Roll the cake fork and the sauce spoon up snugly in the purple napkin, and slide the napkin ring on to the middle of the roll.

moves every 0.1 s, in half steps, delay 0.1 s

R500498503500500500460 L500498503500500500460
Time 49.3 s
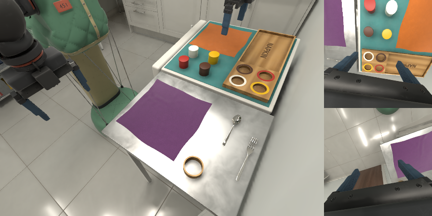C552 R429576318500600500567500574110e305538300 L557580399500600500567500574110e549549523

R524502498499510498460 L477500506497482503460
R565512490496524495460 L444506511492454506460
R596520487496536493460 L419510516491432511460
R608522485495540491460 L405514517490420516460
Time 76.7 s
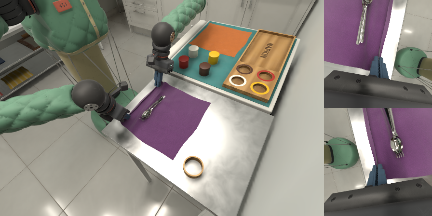C552 R451631342521594528580500440003e317570299 L482631381479594473421500561002e544583512

R501504502500500500495
hold
R501500502 L501502502
R504486499 L504488499
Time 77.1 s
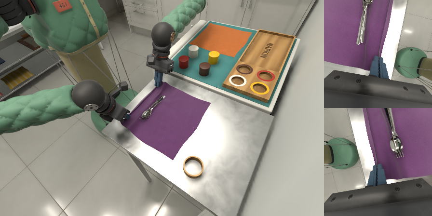C552 R451631341521594528580500440001e317570299 L482631381479594473421500561002e544583512

R512470495 L510470494
R522460486 L522460486
R533460477 L532460479
R542472470 L541472471
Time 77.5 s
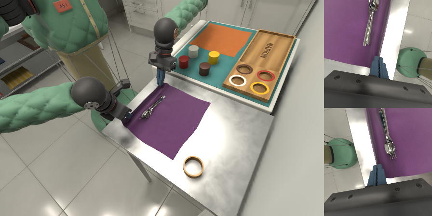C552 R455625339521594528580500440001e319569299 L486625378479594473421500561002e544580511

R549486464 L548486467
R545500467 L550502469
R539512472e544506500 L542512472
R526520481 L526520484e497506484
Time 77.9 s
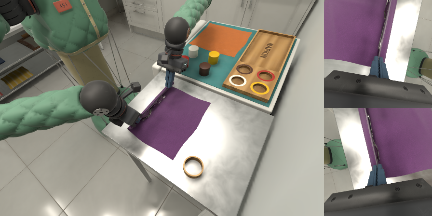C552 R465624331520594528580501440001e327568298 L495624371479594473421500561002e544579507

R515518490497500500512 L515520493499500498512
R503510497
R498500501 L501498502500500500500
R500496503
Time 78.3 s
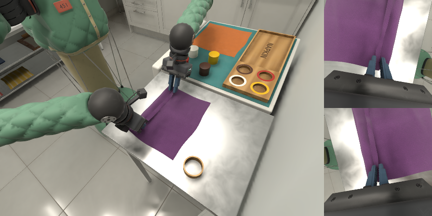C552 R468628329520594527580500440013e331569298 L498627369479594473421500561014e544579506

hold
hold
hold
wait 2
R509472495500500500508 L509474495500500500509
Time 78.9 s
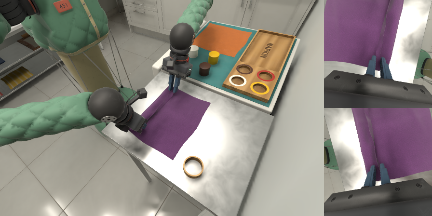C552 R468627329520594527580500440013e331569298 L499627369479594473421500561014e544579506

R523452484 L523454484
R553462461 L553464461
R582488442 L580492440
R596502430 L596502427
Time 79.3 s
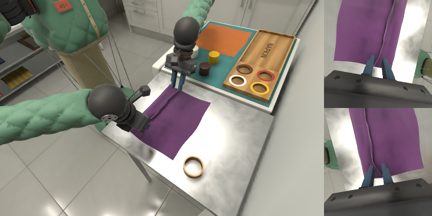C552 R474621324521594527580500440021e336567298 L504621364479594473421500561023e544576502

R596504430e602504513 L596502427
R576514444499502498500 L576512444
R552524462 L554526462
R526534481 L527536482
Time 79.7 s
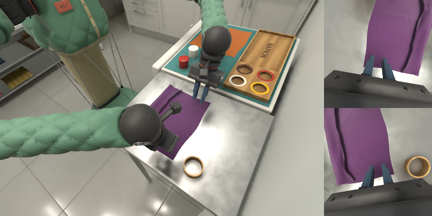C552 R493624309520594528580501440021e355568300 L524624349478594474421499561023e542576490

R509536495 L507538496499498498500
R500526503 L500524500
R498510504500500500492 L498508501499500498491
R495502504 L497504505
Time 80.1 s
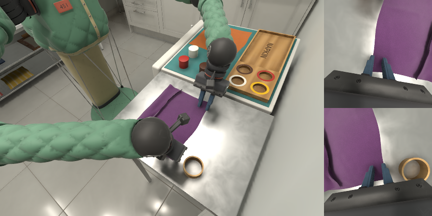C552 R497631306521594528579500439021e358571301 L528631346479594473420500560023e541579488

R494502508500500500490 L494504508500500500490
R492502509500500500493 L491504508500500500491
R491502508500500500494 L491502508500500500494
R492500506 L491502508501500502495
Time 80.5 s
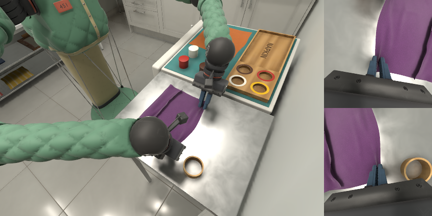C552 R496631307521594528580500439003e357572301 L527631347480594472420501561010e541579489

R494500505498500501495 L492502506
L494502505500500500500
hold
hold
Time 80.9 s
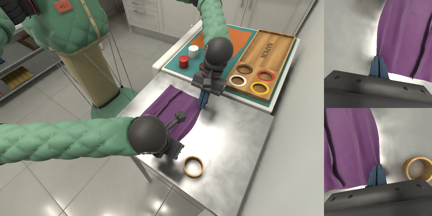C552 R495631308521594527580500439001e356572301 L526631348480594473420500561002e541579490

hold
R492482506 L494484505
R488464510 L488466510
R477452519 L477454519
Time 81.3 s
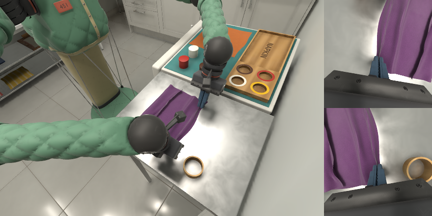C552 R494630308521594527580500439001e356571301 L525630348480594473420500561002e541579490

R465450530 L465450530
R451452538 L451452541
R438458547 L437458550e508486525
R425466557 L425466560
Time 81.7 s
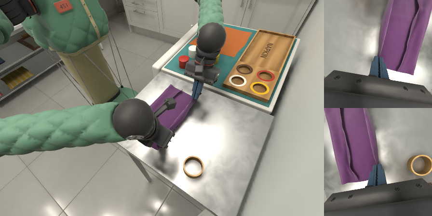C552 R485619315521594527579499439001e344566299 L516619355480594473420501561002e544574497

R416472565e438492495 L416472565
R407484570e432494497 L410484570
R404492573e429500499 L406494574
R407506573e432506503 L406504574
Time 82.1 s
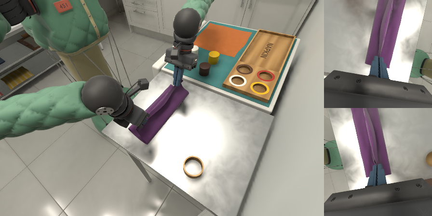C552 R469614327521594527579499439001e332564298 L500615367480594472420501560002e545573504

R412514569e436508504 L410514570
R422522560e447506505 L424524561
R432532552 L431532555
R445536543 L446534545
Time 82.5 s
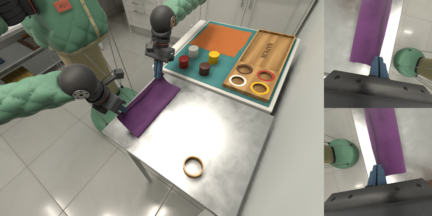C552 R451617341521594527580499439001e316564299 L481618382480594472420501560002e546576511

R459538532 L460536533
R475536521 L475536521
R486534512500500500512 L487534513501500502512
R494518505 L494520508
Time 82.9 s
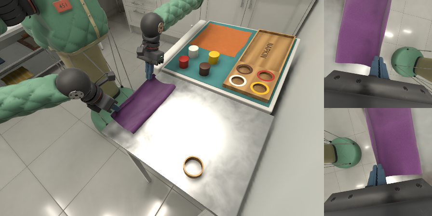C552 R441626348521594527580500439001e308567300 L472626389480594473420500560002e545581513

L498502504
hold
hold
hold
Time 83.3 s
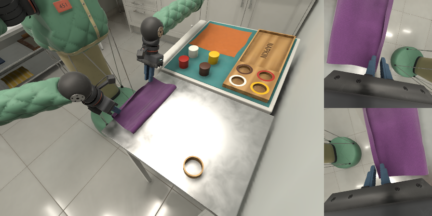C552 R440628348521594527580500439013e307568300 L471629389479594473420500560014e544582514

R500496503
hold
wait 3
R501498504
L501498504
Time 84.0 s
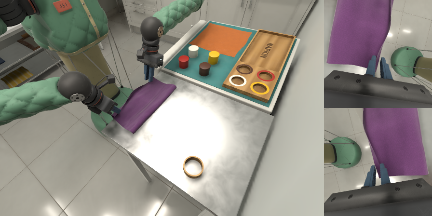C552 R440628348521594527580500439013e307568300 L471628389479594473420500560014e544582514

hold
R500496503
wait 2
R503472500500500500534 L503472500499500498534
R510452494 L510452494
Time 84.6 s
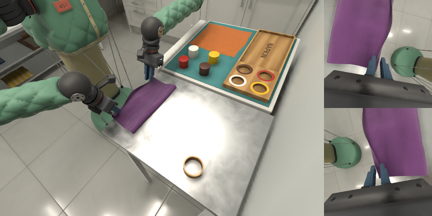C552 R441628349521594527580500439013e308568300 L471629390479594473420500560014e544582514

R538462473 L538460471
R567486452e569504492 L566486448
R583496441e582502492 L581498435
R582502442 L579502436
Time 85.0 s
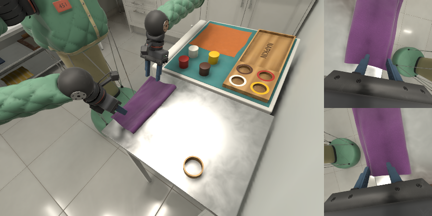C552 R449622342521594528580500440047e314566299 L479622383480594473420500560048e545579511

R561516457 L563516450e497504471
R536530475 L538530471e496512483
R514536491 L517536489
R503534500498500501481 L504534499499500498481
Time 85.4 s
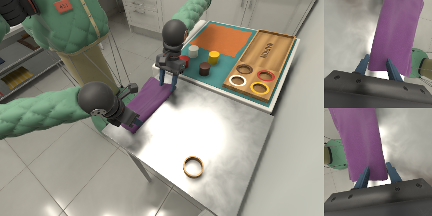C552 R462626332521594528580500439047e325568298 L493626371479594473420500561048e544579506

R498522501 L501520504
R500506500499500498466 L501506504498500501464
R499498498 L501500504
R497498500500500500494 L501500504500500500494
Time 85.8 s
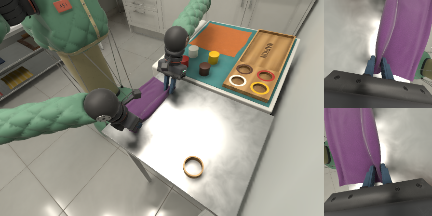C552 R463631332521594527580500440012e326570299 L494631371479594472420500561012e544581507

R497498500500500500494 L501500504500500500494
R496498498 L502498506
hold
hold
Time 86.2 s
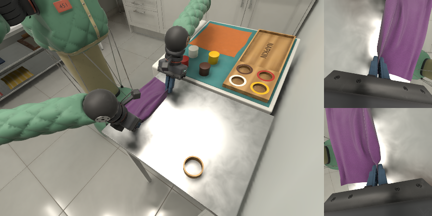C552 R462631331521594528580500440004e326570299 L494631371479594472421500561005e544581507

hold
hold
R502482496 L505482503
R506462492 L512464498
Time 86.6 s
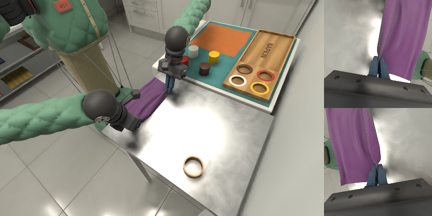C552 R462630331521594528580500440004e326570299 L494630371479594472421500561005e544581507

R518432485 L522434489
R532412476 L533412480
R547404463 L550404469
R556414455e568468497 L560414463
